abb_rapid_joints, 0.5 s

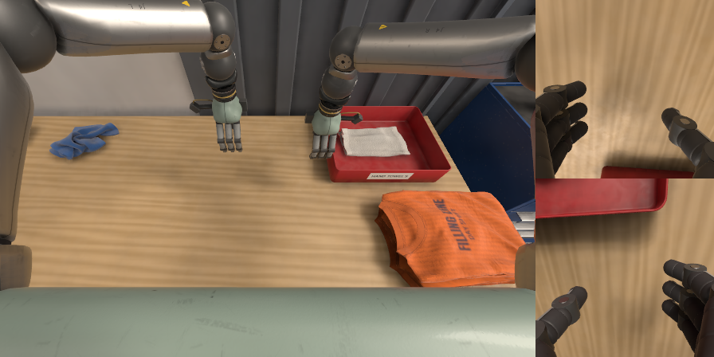R joints 104 27 -115 90 -68 7 -29, 600 -161 970, 10 0 -99, -99 -2 -10, 77, tips 0 -48 145, 23 46 146, 0 46 147, -23 46 147. L joints 107 17 -116 81 -71 19 -26, 597 106 1001, -1 -1 -100, 100 1 -1, 75, tips 0 47 145, 23 -46 147, 0 -46 147, -23 -46 146. Torso joints 785. Base. Head 0 57. Camera 126 -1 1498, 54 0 -84, 0 -100 0
T_ROB_R: MoveAbsJ [103.6,27.0,-115.4,89.9,-67.9,6.8,-28.5], vmax, fine, tool0;
T_ROB_R: g_MoveTo 76.6;
T_ROB_R: Set_thumb [0.0,-47.9,145.0];
T_ROB_R: Set_index [23.0,46.3,146.3];
T_ROB_R: Set_middle [0.0,46.3,147.0];
T_ROB_R: Set_ring [-23.0,46.4,146.7];
T_ROB_L: MoveAbsJ [106.6,16.9,-116.0,81.1,-71.3,19.1,-25.6], vmax, fine, tool0;
T_ROB_L: g_MoveTo 75.5;
T_ROB_L: Set_thumb [0.0,47.4,145.0];
T_ROB_L: Set_index [23.0,-46.1,146.7];
T_ROB_L: Set_middle [0.0,-45.8,146.5];
T_ROB_L: Set_ring [-23.0,-46.0,146.5];
Set_torso [785.5];
Set_base [0.0,0.0,0.0];
Set_head [0.0,57.3];

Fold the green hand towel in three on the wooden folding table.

T_ROB_R: g_MoveTo 76.4;
T_ROB_R: Set_thumb [0.0,-48.3,145.0];
T_ROB_R: Set_index [23.0,46.4,146.2];
T_ROB_R: Set_middle [0.0,46.3,147.1];
T_ROB_L: g_MoveTo 76.1;
T_ROB_L: Set_thumb [0.0,47.7,145.0];
T_ROB_L: Set_index [23.0,-46.4,146.8];
T_ROB_L: Set_middle [0.0,-46.1,146.5];
T_ROB_L: Set_ring [-23.0,-46.3,146.5];
Set_base [-25.7,150.4,0.2];
